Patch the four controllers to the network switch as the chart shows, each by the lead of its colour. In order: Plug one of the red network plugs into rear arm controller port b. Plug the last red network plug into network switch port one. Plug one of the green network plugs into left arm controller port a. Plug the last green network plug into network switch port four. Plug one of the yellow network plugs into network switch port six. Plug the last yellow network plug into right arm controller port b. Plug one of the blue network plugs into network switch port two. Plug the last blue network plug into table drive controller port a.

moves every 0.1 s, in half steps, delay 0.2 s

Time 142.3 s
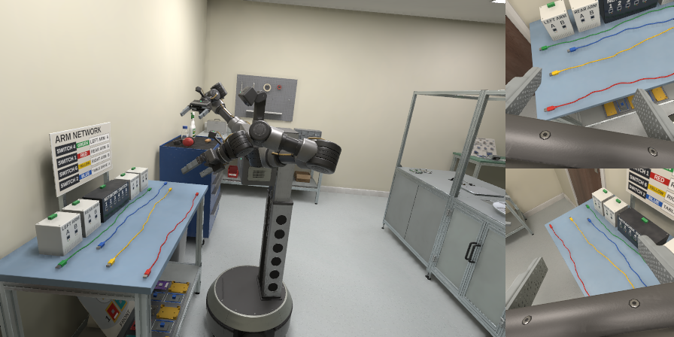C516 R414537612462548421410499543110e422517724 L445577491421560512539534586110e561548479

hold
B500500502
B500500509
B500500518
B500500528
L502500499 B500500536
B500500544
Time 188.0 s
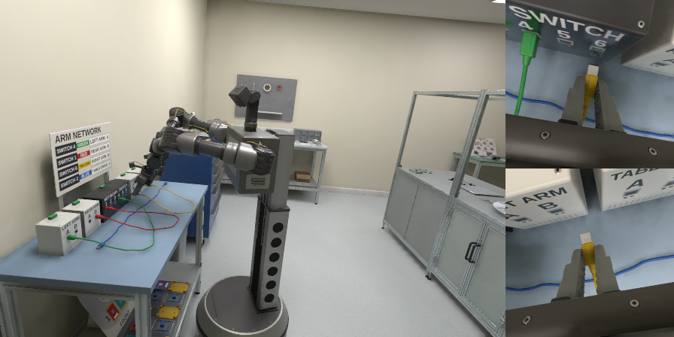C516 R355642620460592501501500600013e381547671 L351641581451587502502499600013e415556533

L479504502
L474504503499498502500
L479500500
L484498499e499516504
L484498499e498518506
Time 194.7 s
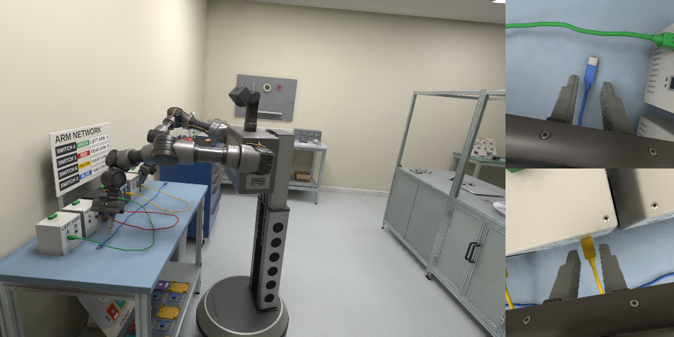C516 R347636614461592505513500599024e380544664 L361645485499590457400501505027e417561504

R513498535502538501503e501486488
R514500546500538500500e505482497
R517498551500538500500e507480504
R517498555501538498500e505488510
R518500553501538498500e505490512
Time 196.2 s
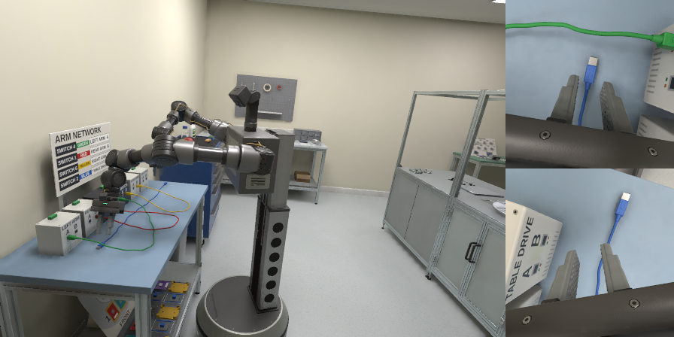C516 R359635650483592536590500544027e385536672 L361645485499590457400501505027e417561504

R516522544501538498500e500518521
R514534537501538498500e495528517
R514542531500536500500e492534512
R510538522500530500500
R507530512500522500500
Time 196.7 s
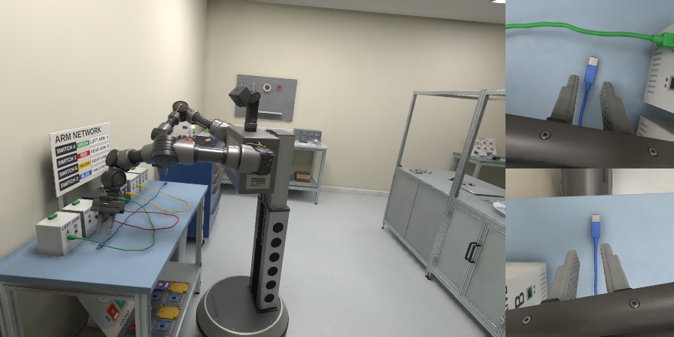C516 R363641662497592540600499509027e385540677 L361645485499590457400501505027e417560504

R505518506500512500500
hold
hold
hold
R499512510 L498514491
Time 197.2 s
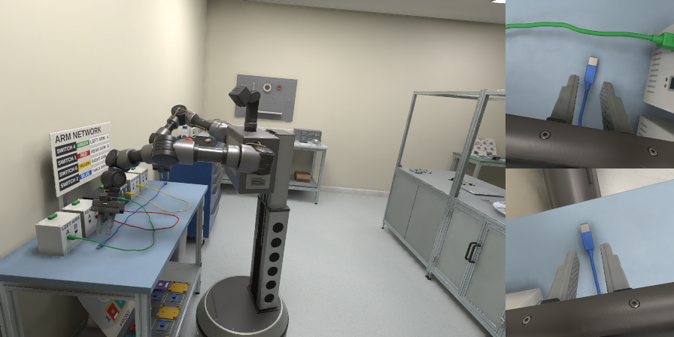C516 R364646663501592540600499498027e384544677 L361645485499590457400501505027e417561504

R499526518499500502500 L499528483
R498536520 L497538480499500502500
R497536516 L496538484
R497530510 L500532492
R499520504 L501522498
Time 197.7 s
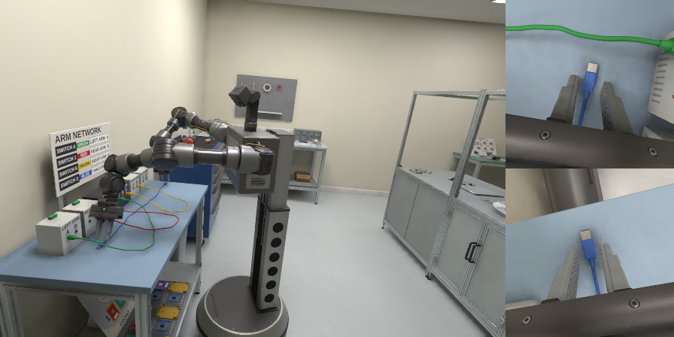C516 R364653667501592540600500498027e383548679 L360653482498590457400500505027e417566503

R502512501 L500512500
hold
hold
hold
R500498500500500500473 L501500498500500500473
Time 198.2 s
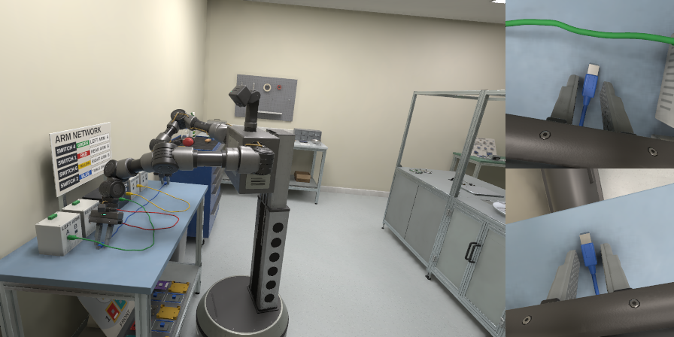C516 R364655668501592540600500498027e383550679 L360655482498590457400500505027e417568503

hold
hold
R500500500
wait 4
R500488500500494500500 L499482502500504500500
R499476498500488500500 L499462504500512500500
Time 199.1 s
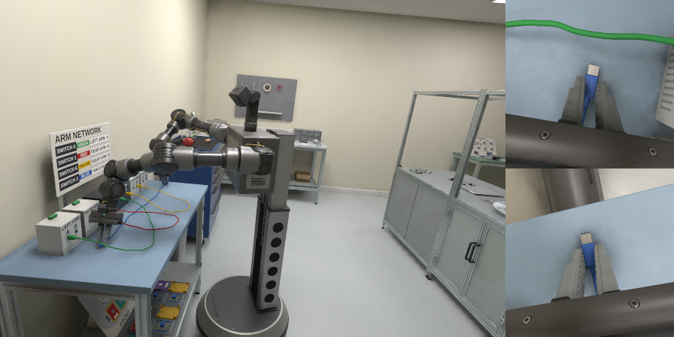C516 R364655668501592540600500498013e383550679 L361655481498590457400500505013e417568503

R497460495500478500500 L497438512500522500500
R496450491502468501500e512460503 L496430520500532500500
R494450486502462501500e511456497 L493432531500538500500
R491460481500460500500 L492446543502538499500
R489476474500460500500 L490466555502538499500
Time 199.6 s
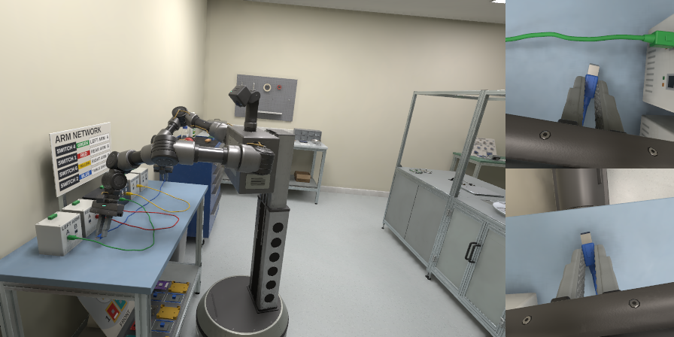C516 R363646666493592540599500517013e385542680 L359643484490590458403500523013e420554497

R486490471500460500500 L488484563500538500500
R486498469500462500500 L489496568500538500500e499478516
R485498466500462500500 L488500569500538500500
R487500467500460500500 L491500568502540501500
R489500466500460500500 L489500568502540501500
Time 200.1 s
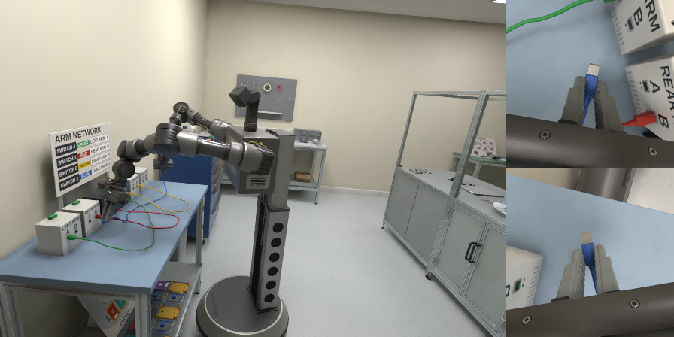C516 R359642658479591534585500553013e386539678 L356637501476590464418501557013e420547499

R489500466498460499500e498510506 L489500568502538501500e498504506
R487500465500462500500e499514510 L491500568500538500500e494510507
R487500467500462500500 L490500570500538500500e497504510
R487500467500460500500 L490500570500538500500
R489498466500460500500 L491500568502538501500
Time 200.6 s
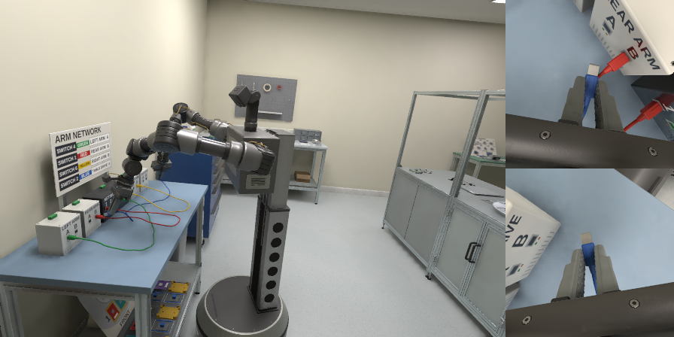C516 R356642649468591525562500579013e385541679 L353637519465590475442500582013e420547501

R491500466498460499500e501520517 L491498568502538501500
R489500466498462501500e501526519 L491498566500538500500
R489500468499462502500 L492500562500538500500
R489500468500460500500 L493500554502538501500
R492500469500462500500e503528526 L494502544502538501500
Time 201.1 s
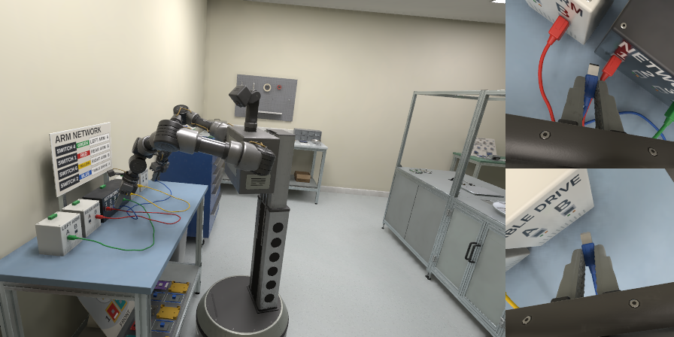C516 R353642641461591513531500595013e385544682 L351637536459590488473501596013e419546506

R493498473498466499500 L496510530502534501500
R495500482498472499500 L498520520500528500500
R495500488500482500500 L499524510500518500500
R498500491500490500500 L501522504500510500500
hold
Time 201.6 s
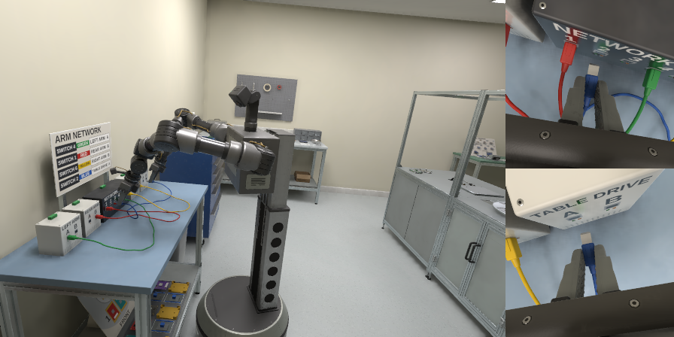C516 R352642635460592502504500600013e386549686 L350640544457590500500500600013e419548505

L501504498
hold
hold
hold
hold
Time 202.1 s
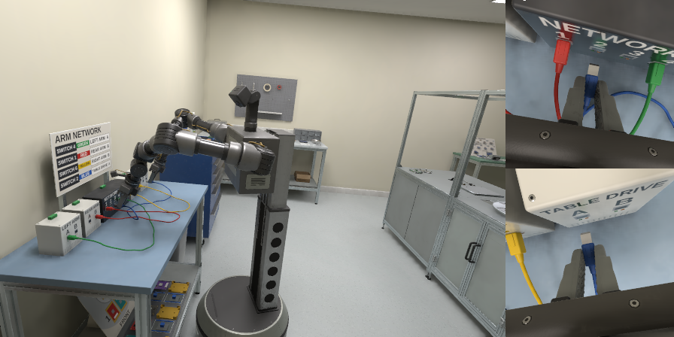C516 R351642634460592501502500600013e386549686 L350642543457590501502500600013e418549505

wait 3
R489498501 L490500499
R479496500500498500500 L481500501499500502500
R477496500 L479500502
R481498501 L480500503
R483500501 L483500501
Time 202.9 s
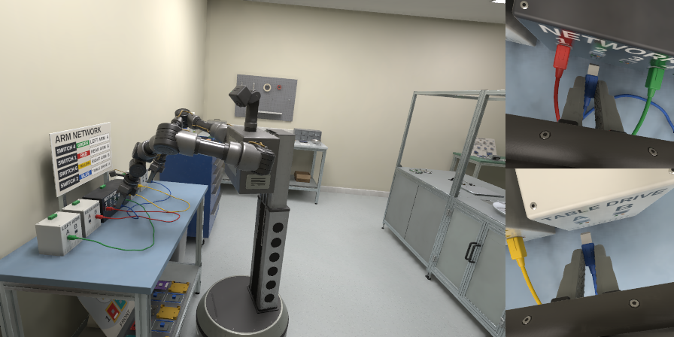C516 R349642634460592501501500600013e386549687 L347642543457590500501500600013e418550507

R483500501499500502500 L484500499
R479500500501500504500 L481500501501500502500
R475502501 L475500501501500504500
R473502500 L471500500
R469502499 L468500501501500504500
